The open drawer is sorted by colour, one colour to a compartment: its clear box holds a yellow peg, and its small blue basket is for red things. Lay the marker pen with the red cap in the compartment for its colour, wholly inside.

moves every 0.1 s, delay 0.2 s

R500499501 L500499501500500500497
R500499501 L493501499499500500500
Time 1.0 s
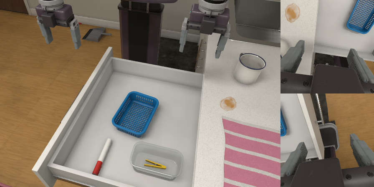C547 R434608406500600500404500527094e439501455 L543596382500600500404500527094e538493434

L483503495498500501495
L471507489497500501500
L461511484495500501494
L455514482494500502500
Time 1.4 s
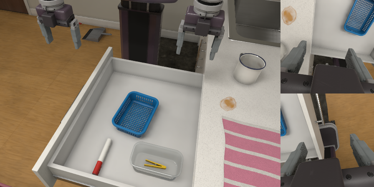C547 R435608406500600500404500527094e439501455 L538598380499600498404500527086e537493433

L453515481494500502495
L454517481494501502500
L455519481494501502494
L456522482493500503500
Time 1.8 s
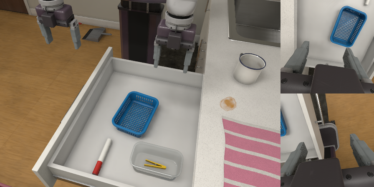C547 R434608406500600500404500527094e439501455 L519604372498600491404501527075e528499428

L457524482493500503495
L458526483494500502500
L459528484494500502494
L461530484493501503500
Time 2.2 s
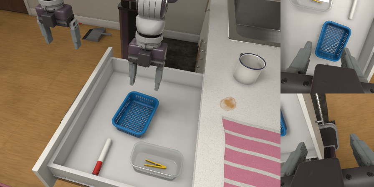C547 R434608406500600500404500527094e439501456 L502613364496599483404500527064e518508422

L463532484493501503495
L465535485493500502500
L468537487493500502497
L473533489494501503500
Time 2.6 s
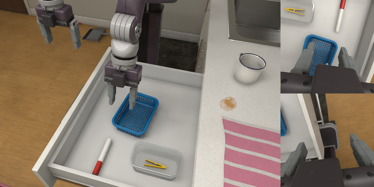C547 R434608406500600500404500527094e439501456 L484629356493596475404500528053e508522417

L481526492496501502500
L489516496497500501500
hold
hold
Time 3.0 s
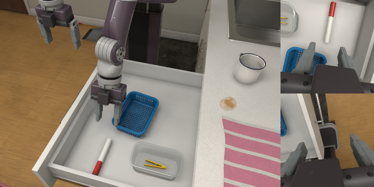C547 R434608406500600500404500527094e439501456 L473642351491595469404500528050e501538414

hold
hold
hold
hold
L501498501
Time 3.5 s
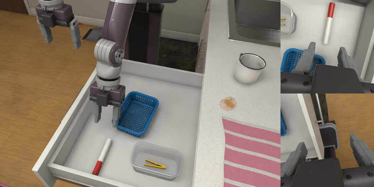C547 R434608406500600500404500527094e439501456 L473643351491594468404500528050e500540414

hold
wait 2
R500502501 L500502501
R500509501e500510499 L500509501e500511499
R500517501e500519499 L500517501e500518499
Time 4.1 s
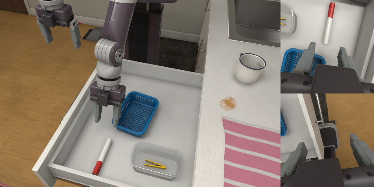C547 R434608406500600500404500527094e439501456 L473643351491594467404500528050e500540414

R501520501e500522499 L501521501e500522499
R501518501e500520499 L500517500e501520500
R500512501e500515500 L501511501e501514500
hold
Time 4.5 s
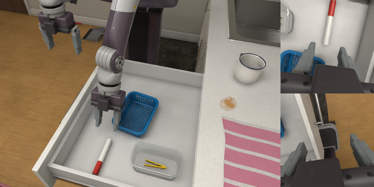C547 R434615406500600500404500527094e439508455 L473650351491594468404500528050e500546414

L500499501
hold
hold
hold
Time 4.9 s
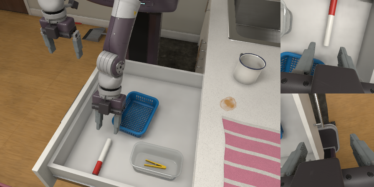C547 R434618406500600500404500527094e439511456 L473653351491594467404500528050e500549414

L498505492
L495512482
L493522475
L492530474
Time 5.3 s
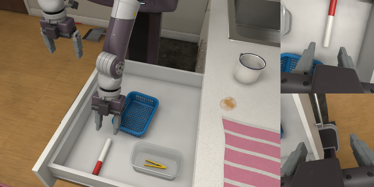C547 R434618406500600500404500527094e439511455 L472654349491594467404500528050e500552413

L495531485499501501500
L498526495
L500515499
R501499502 L500508502499500500500
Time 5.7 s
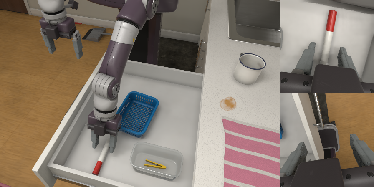C547 R434618406500600500404500527094e439511456 L470666339491594468404500528050e500574411

hold
L500500501
hold
L501499501500500500460
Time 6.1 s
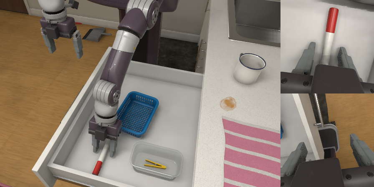C547 R434618406500600500404500527094e439511456 L469670339490594467404500529050e500581412

L501499502500500500460
L501499502500500500460
L500498501500500500480
hold
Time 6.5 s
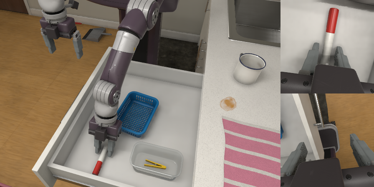C547 R434618406500600500404500527094e439511456 L469670339491594468404500529020e501581412

hold
hold
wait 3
L501498503
hold
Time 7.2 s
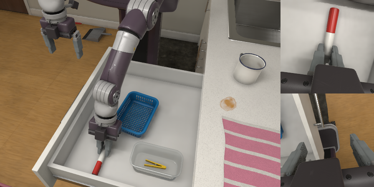C547 R434618406500600500404500527094e439511456 L469670339491594468404500529016e501582412

hold
hold
hold
L501488503
L502476505
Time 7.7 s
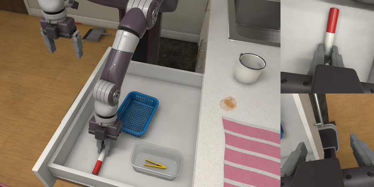C547 R434618406500600500404500527094e439511456 L469670339491594468404500529016e500580412

L503463508500501500500
L505455513500502500500
L512456521500502500500
L520464529501503500500
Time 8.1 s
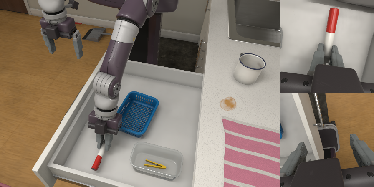C547 R434618406500600500404500527094e439511456 L470661341490594467404500529016e500567411

L527477536501503500500
L531488540501503499500
L532496541501503499500
L531501540502503500500
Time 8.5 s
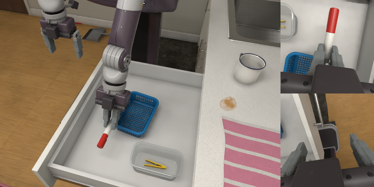C547 R434618406500600500404500527094e439511455 L477646352488593467406500533016e504542415

Re500500499 L528505536501502500500e515491511
L525507530501502499500
L523508527501502499500
L519509523
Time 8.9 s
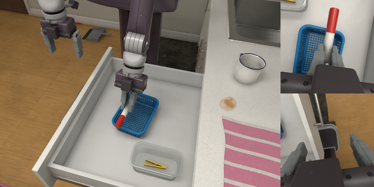C547 R434618406500600500404500527094e439511455 L490647369487594468407500537016e510532420

L515510518501502501500
L508506510e518522536
Le515522540
Le514521541
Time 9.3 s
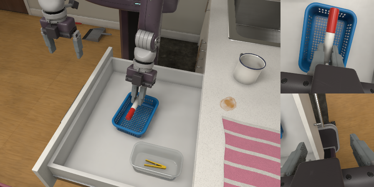C547 R434618406500600500404500527094e439511455 L497650378487594468408501539016e513532421

Le514521541
hold
hold
L500507501
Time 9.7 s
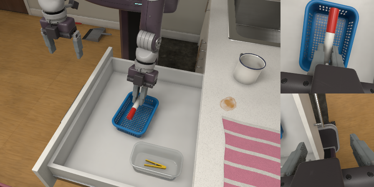C547 R434618406500600500404500527094e439511455 L498651379487594469408500540016e514532421

L500517502
L500526502
L500532502
L500528501
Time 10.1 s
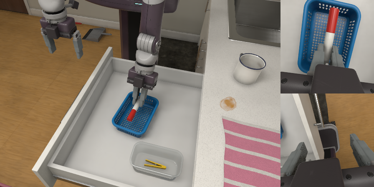C547 R434618406500600500404500527094e439511455 L498655380487594469408500540016e513536420

L501521501
L501512501
L500506502
hold
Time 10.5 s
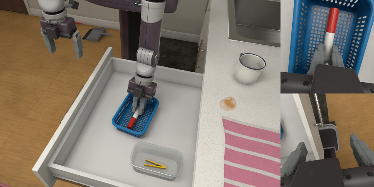C547 R434618406500600500404500527094e439511455 L498668380487594469408500540016e512547417

hold
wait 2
L500499500
hold
hold
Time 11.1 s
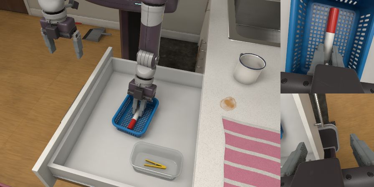C547 R434618406500600500404500527094e439511455 L498669380487594469408500540016e512549417

hold
L500500501499500500519
hold
hold
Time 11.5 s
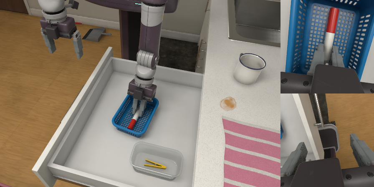C547 R434618406500600500404500527094e439511455 L498669380487594469408500540017e512549416

hold
L500493500
L500482501
L501469502
L501458504
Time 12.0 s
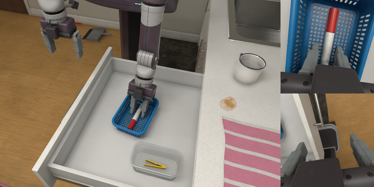C547 R434618406500600500404500527094e439511455 L498669380487594468408501540035e512548417

L502452508501500500539
L504452513
L505459516500500500540
L505470517500500500519
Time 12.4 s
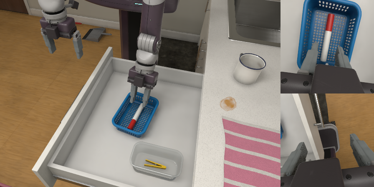C547 R434618406500600500404500527094e439511455 L499652381487594468408501540053e514532422

L504483513
L502493507
hold
hold
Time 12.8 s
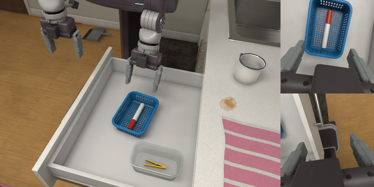C547 R434618406500600500404500527094e439511455 L501638388487594468408501540093e516520429

hold
hold
hold
hold
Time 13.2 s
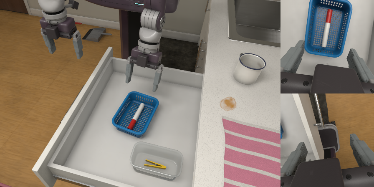C547 R434618406500600500404500527094e439511455 L501638388487594469408500540093e516519430

hold
hold
hold
hold
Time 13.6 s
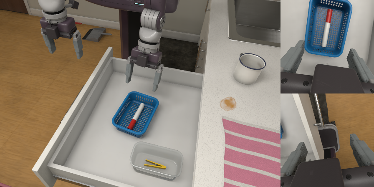C547 R434618406500600500404500527094e439511455 L501638388487594469408500540093e516519430

hold
hold
hold
hold
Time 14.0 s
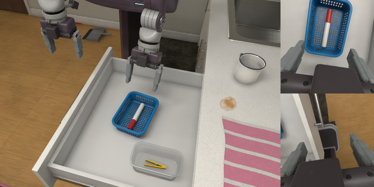C547 R434618406500600500404500527094e439511455 L501638388487594469408500540093e516519430

done
